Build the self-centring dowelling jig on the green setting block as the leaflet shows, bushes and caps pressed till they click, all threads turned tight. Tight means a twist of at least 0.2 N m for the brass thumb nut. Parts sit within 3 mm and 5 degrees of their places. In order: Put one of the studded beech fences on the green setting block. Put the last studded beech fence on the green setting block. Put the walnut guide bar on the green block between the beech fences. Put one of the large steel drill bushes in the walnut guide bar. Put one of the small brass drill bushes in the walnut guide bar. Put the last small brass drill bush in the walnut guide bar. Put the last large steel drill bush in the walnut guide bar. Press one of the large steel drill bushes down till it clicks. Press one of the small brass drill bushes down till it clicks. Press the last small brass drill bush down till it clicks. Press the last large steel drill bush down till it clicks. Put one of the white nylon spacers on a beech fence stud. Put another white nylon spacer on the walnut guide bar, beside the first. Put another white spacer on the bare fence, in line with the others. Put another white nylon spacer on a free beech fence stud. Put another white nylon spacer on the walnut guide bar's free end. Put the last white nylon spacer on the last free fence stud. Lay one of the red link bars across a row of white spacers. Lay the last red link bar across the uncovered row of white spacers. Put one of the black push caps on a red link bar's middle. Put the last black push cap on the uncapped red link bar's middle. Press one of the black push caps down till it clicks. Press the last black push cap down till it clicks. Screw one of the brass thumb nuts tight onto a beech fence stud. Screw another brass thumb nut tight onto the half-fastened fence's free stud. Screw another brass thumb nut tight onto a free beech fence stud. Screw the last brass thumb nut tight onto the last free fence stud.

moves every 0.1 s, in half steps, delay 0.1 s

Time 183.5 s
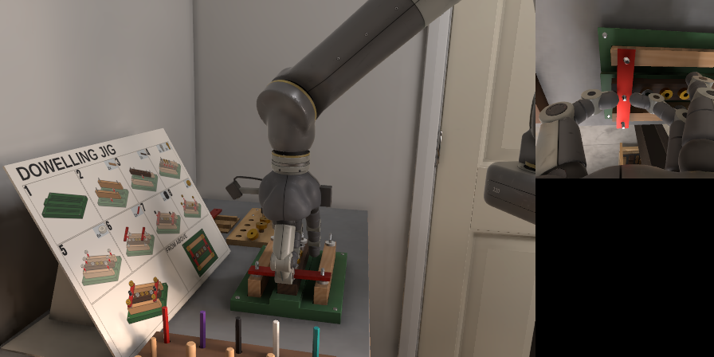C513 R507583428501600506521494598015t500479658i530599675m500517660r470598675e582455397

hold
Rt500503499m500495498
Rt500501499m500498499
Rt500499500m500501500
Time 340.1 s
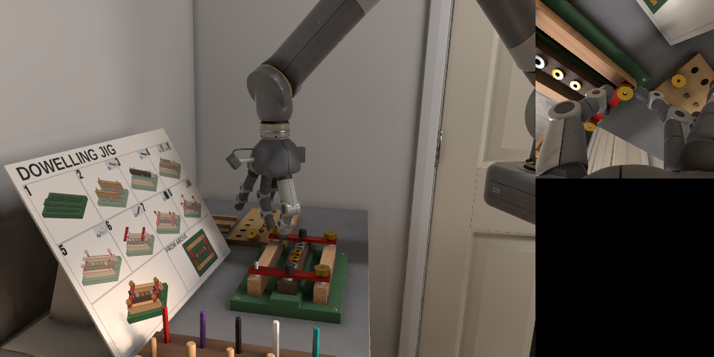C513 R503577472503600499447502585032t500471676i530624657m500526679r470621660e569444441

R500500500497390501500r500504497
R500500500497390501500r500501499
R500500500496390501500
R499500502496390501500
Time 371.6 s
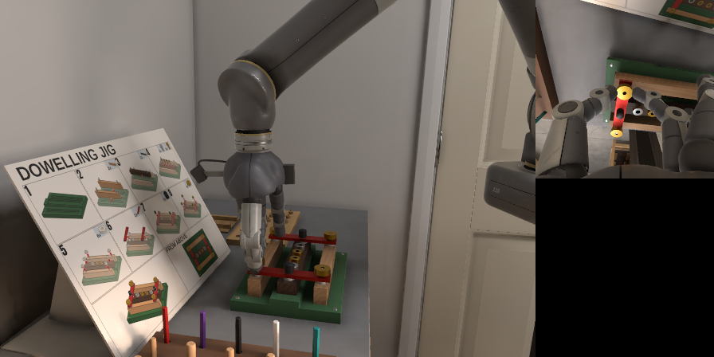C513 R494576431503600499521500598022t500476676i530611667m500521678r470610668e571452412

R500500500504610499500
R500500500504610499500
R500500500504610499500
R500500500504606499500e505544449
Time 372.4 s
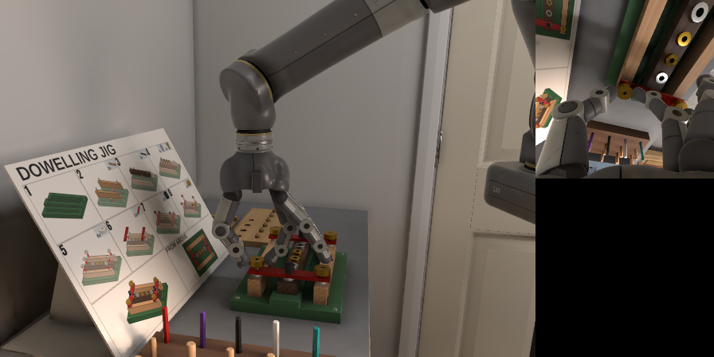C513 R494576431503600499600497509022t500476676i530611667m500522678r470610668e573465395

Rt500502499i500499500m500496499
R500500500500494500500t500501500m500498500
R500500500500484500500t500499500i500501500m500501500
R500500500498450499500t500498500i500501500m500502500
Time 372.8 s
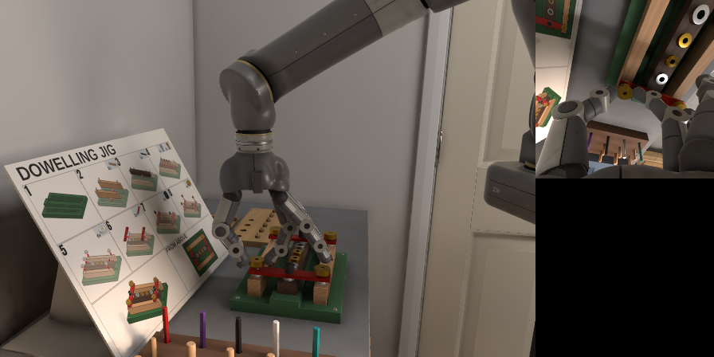C513 R494576431503600500599497513023t500476676i530610668m500522679r470610668e574465395

R500500500496410499500t500496500m500503500
R499500504496392501500t500496500m500504500
R499500502496390501500
R503498499496390501500i500504497r500504497
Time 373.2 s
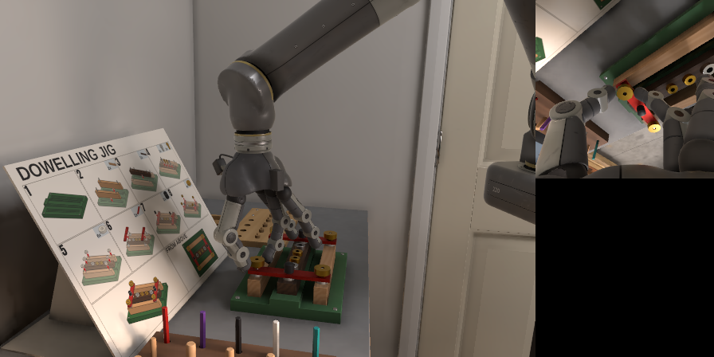C513 R494577431503600499569498572030t500473676i530611668m500526679r470610668e572459403

R500498500496390501500i500509493r500509494
R499500502496390501500i500510492r500510493
R500500500496390501500i500509493r500509493
R501500498496390501500i500506495r500506495
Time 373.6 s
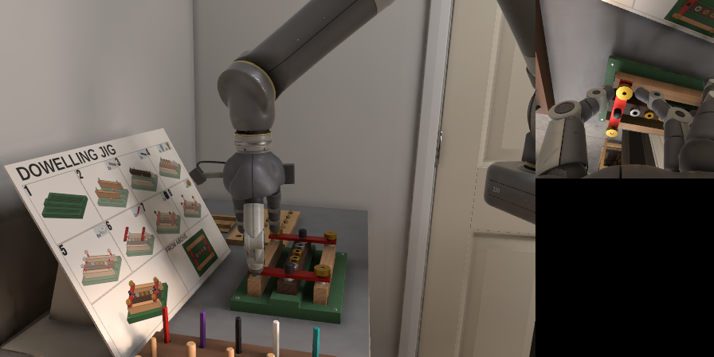C513 R494577431504600499490501600032t500472676i530620661m500527679r470619662e571452414

R500500500496390501500
R499498502495390502500i500501499
R502500501496390501500i500503497m500499499r500501499
R502500501496390501500r500501499
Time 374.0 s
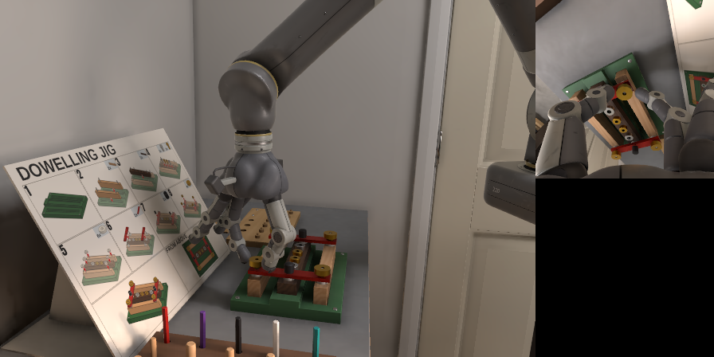C513 R494576431503600499418503558032t500472676i530622659m500527679r470624658e570448424

R500500500496390501500e494494534
R499500502496390501500
R500500500497390501500
R500500500497390501500
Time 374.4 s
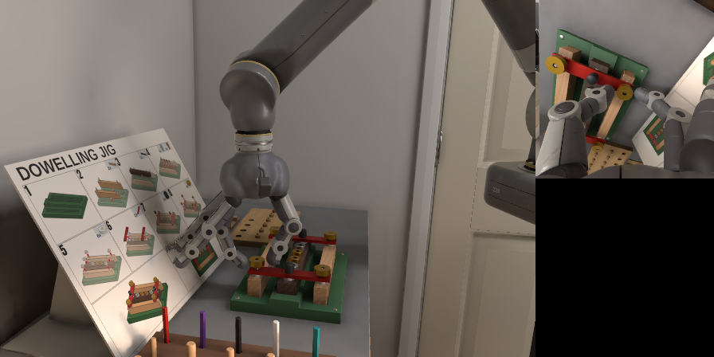C513 R494577431503600499403503476031t500472676i530622659m500526678r470624657e569446432

R500500500496390501500
R500500500496390501500
R499500502496390501500
R500500500496390501500
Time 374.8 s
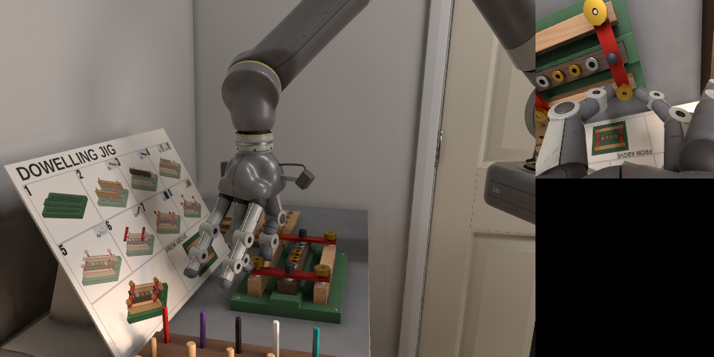C513 R494577431503600499455501411031t500472676i530622659m500526678r470624657e568445441

R500500500497390501500
R500500500497390501500
R500500500496390499500
R500500500496390499500
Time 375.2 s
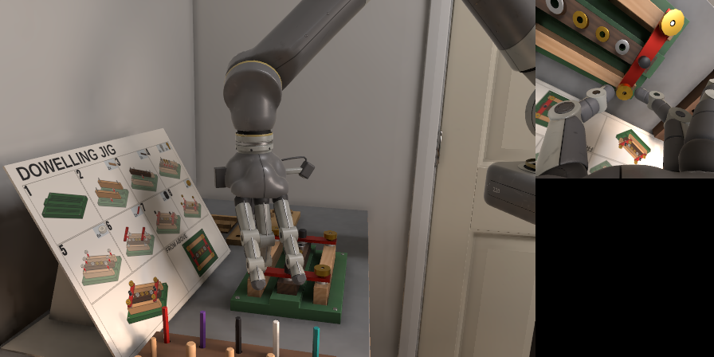C513 R494577431503600499539498408031t500472676i530622659m500526678r470624657e566445449

R500500500496390501500e496504528
R502500501496392501500
R502500501496396501500
R500502500497432501500
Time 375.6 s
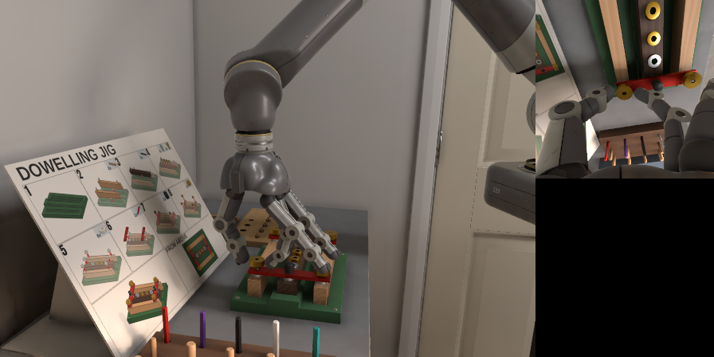C513 R494577431504600499595496468031t500472676i530622659m500526678r470624657e565446456

R498500499499476502500
R501500498500496500500
R500500500
hold
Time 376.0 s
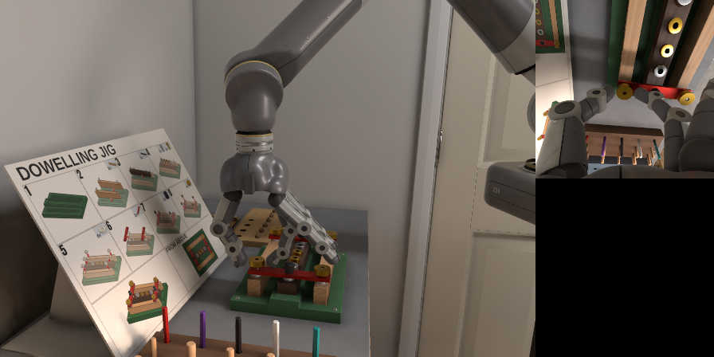C513 R494577431503600499599497489031t500472676i530622659m500526678r470624657e565447459

Rt500503499i500502498m500498500
R500500500500502500500t500506499m500496500
R500500500500504500500t500506500
R500500500500506500500t500501500m500499500
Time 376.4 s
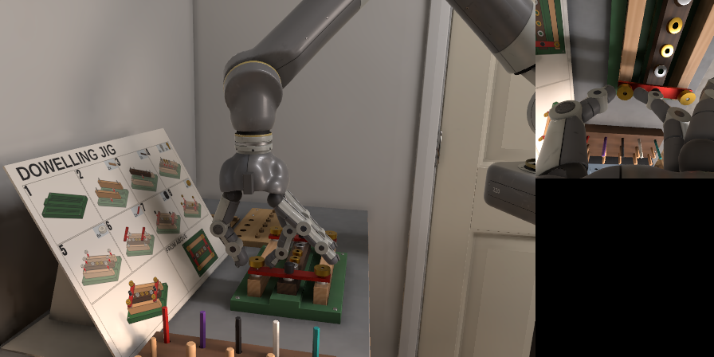C513 R494577431503600499599497488026t500475676i530622660m500524678r470624657e564447459

R500498500500512500500t500501500i500501499m500496499r500497502
R502500501502544501500t500501499i500499501r500493506
R500500500503582499500t500503499i500498502m500495499r500493506
R500500500503602499500i500498502r500494505
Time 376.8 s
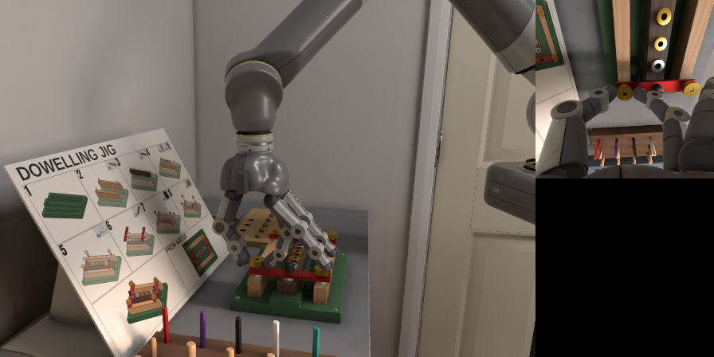C513 R494577431503600499593497463024t500476676i530620661m500522678r470620660e565447458

R500500500504608499500i500498502r500493505
R500498500504610499500i500498502r500494504
R500500500504612499500r500495503
R500500500504612499500t500503499i500499501r500497502
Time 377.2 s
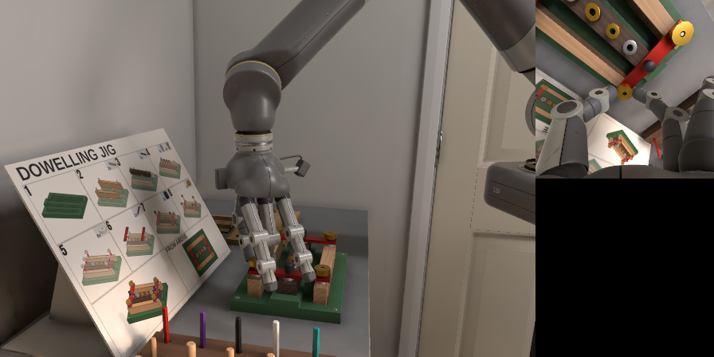C513 R494577431503600499534498406023t500476676i530618663m500522678r470613666e566446451

R500498500504610499500
R500500500504610499500e506498460
R500500500503610499500
R500500500504610499500
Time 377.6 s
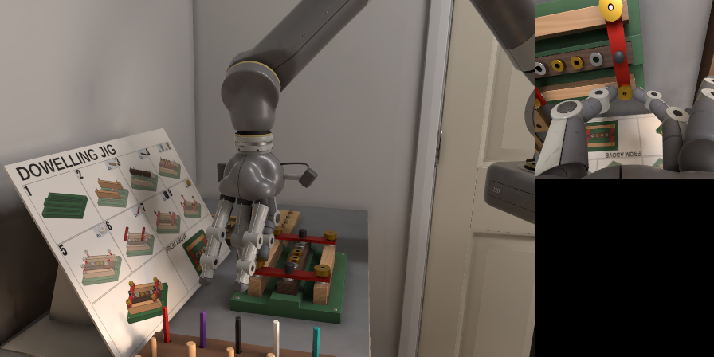C513 R494577431503600499451501413023t500476676i530617664m500522678r470611667e567445442

R500500500504610499500
R500500500504610499500
R500500500504610499500
R500500500504612499500
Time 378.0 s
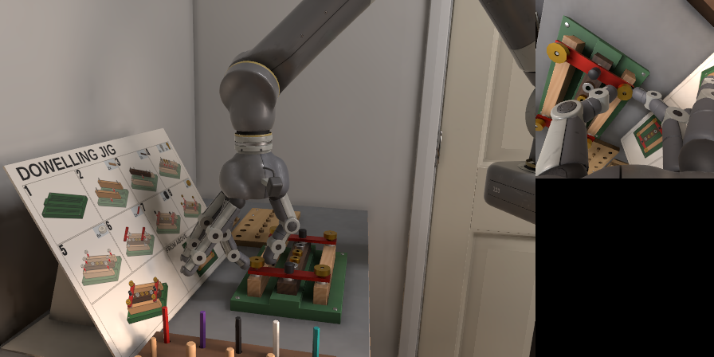C513 R494577431503600500402503480023t500476676i530617664m500522678r470611667e568446434

R500500500504612499500e507508456
R500500500504610499500
R500500500504610499500
R500500500502610501500
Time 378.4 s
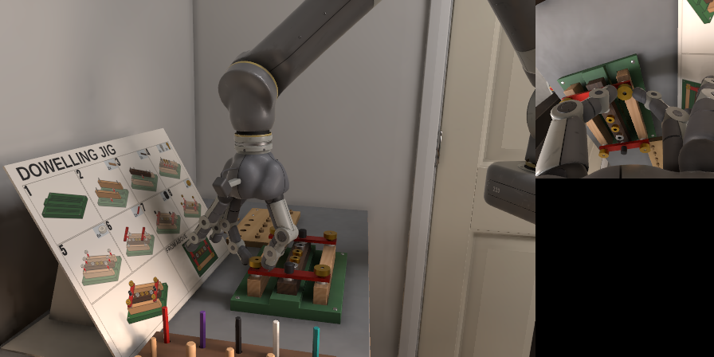C513 R494577431504600500421503562023t500476676i530617664m500522678r470611667e570447425

R500500500504610501500
R500500500504610499500
R501500498503610499500e505524449
R500500500504610499500
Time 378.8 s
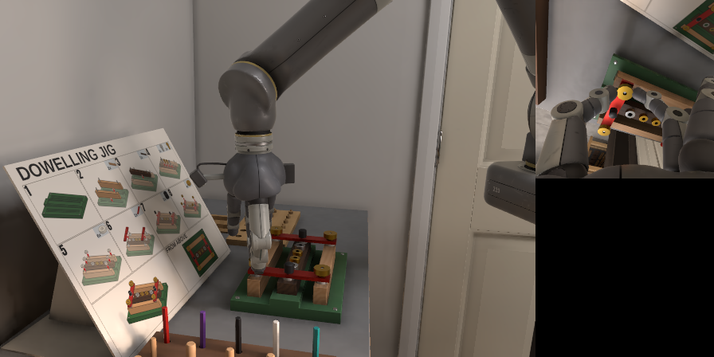C513 R494577431503600499495501600023t500476675i530617664m500522678r470611667e571451416

R500500500504610499500
R500500500504610499500
R502500501504610499500
R500500500504612499500
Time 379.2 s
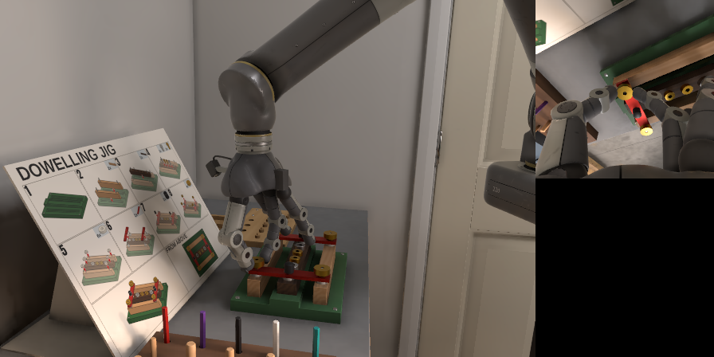C513 R494577431503600499573498569023t500476675i530617664m500522678r470611667e572457404

R500500500503610499500
R500500500503576499500
R500500500502530501500
hold
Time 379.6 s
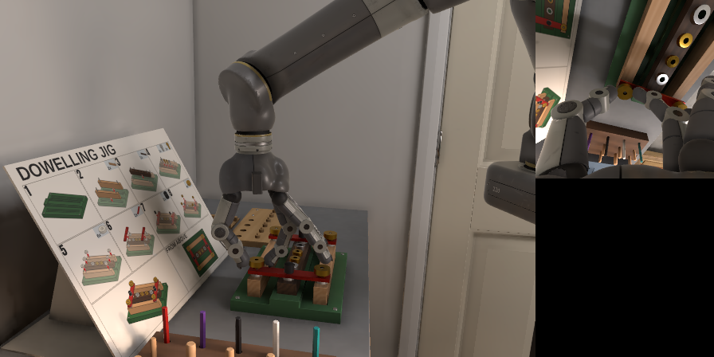C513 R494577431503600500600497509023t500476675i530617664m500522678r470611667e573465395

hold
R500500500500492500500t500501500m500497499
R502500501498480499500m500499500
R502500501498446499500t500499500m500501500
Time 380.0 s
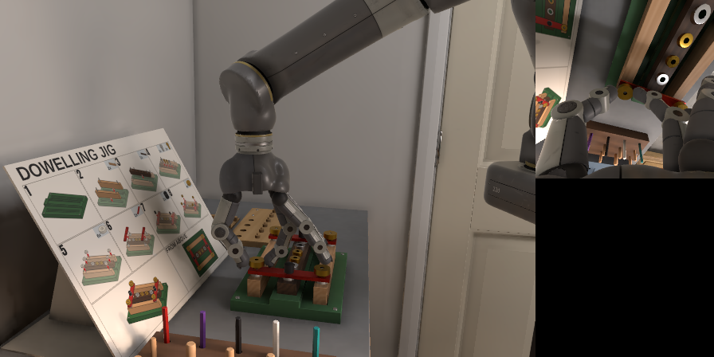C513 R494577431503600500599497513023t500476675i530617664m500522678r470611667e573465395

R500500500498408499500t500497500m500503500
R500500500496390501500m500504500
R499498502496390501500
R499498502496390501500i500501499r500503498
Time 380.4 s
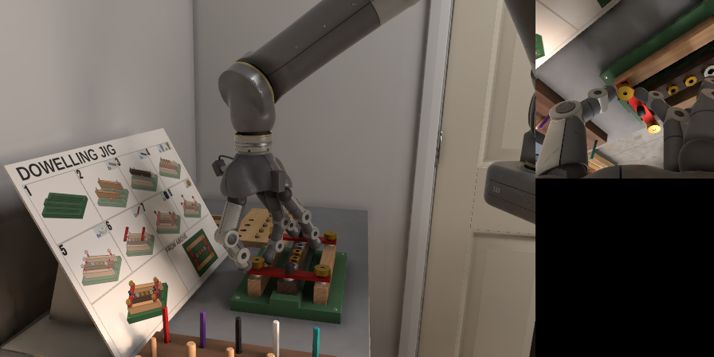C513 R494577431503600499568498574028t500474676i530617664m500525678r470611667e572458403

R500500500496390501500t500499500i500505496r500508494
R500500500496390501500t500498500i500506495r500510492
R500500500496390501500i500506495r500510493
R500498500496390501500i500504496
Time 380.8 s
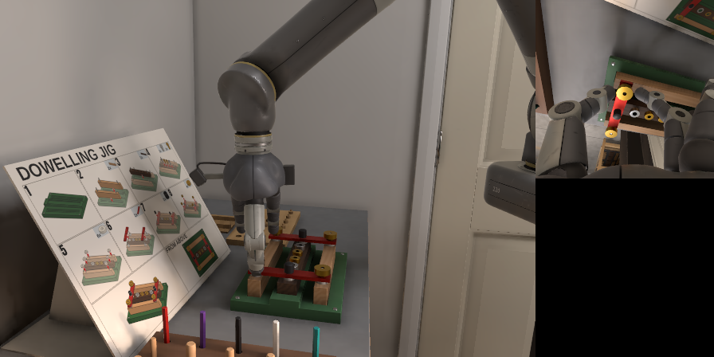C513 R494577431504600499488501599031t500473676i530621660m500526678r470618662e571452414

R502500501496390501500r500504497
R500500500496390501500i500502498
R500500500497390501500i500504496
R500498500496390501500e498490535
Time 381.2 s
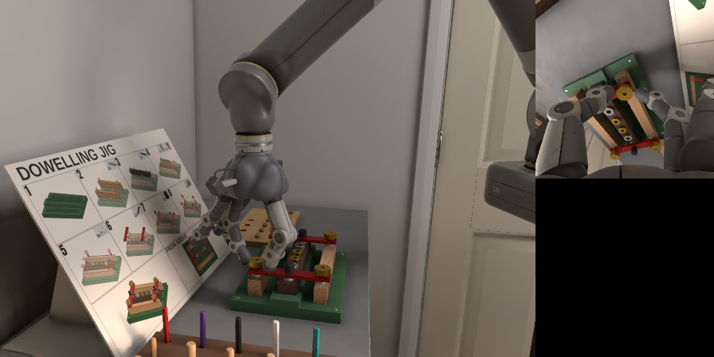C513 R494577431503600500412503547032t500472676i530621660m500526678r470623658e569447426

R502500501496390501500
R500500500496390501500i500505496
R500500500496390501500
R500500500496390501500i500503497
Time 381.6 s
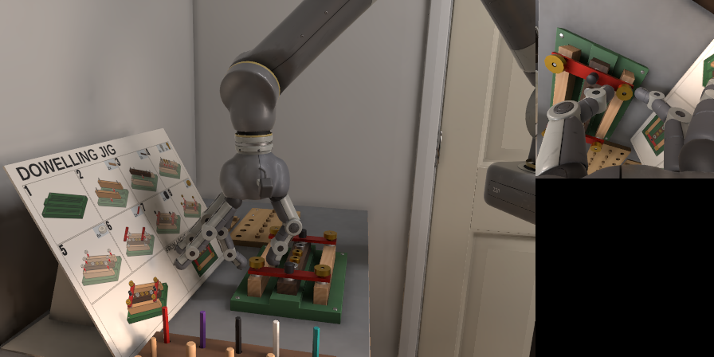C513 R494577430503600499407503463032t500472676i530624657m500526678r470623658e568446435

R502500501496390501500
R499500502497390501500
R499500502497390501500
R500500500496390501500
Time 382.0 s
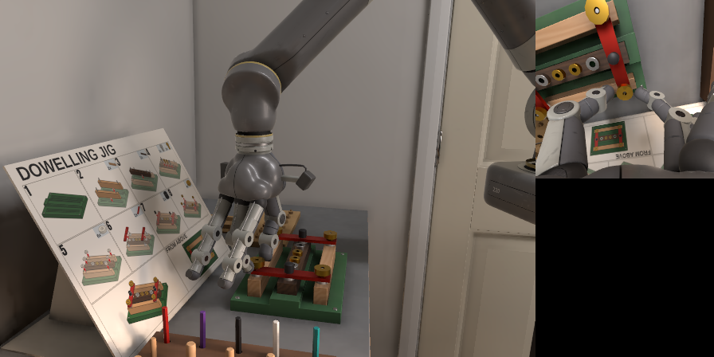C513 R494577431503600500457501410032t500472676i530625657m500526678r470623658e567445441

R500500500496390501500
R500500500496390501500
R500500500498390499500
R500500500497390501500e495504526
